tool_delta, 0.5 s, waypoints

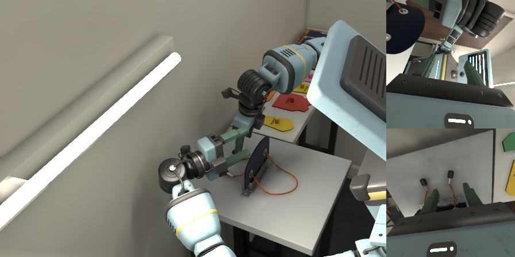R 74 893 1039, -15 99 8, 49 0 87, 58. L 65 770 888, 88 -5 46, -4 -100 -3, 70. Base. Camera 969, -5 63 78, 100 9 0

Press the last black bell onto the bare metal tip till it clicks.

R509537451500499500511 L500500500 B500500500
